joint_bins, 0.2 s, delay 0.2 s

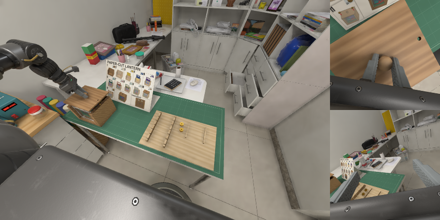R joints -39 57 65 132 -38 16 -88, 414 -438 383, 83 56 -7, 54 -83 -15, 110. L joints 122 78 -129 71 -72 25 -142, 460 654 190, 24 -25 -94, -73 -68 -1, 27. Torso joints 705. Base. Head 18 49. Camera 124 25 643, 62 20 -76, 31 -95 0

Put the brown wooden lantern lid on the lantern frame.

128 128 128 128 128 128 128 255 124 126 127 125 129 131 128 1 128 128 128 128 128 128
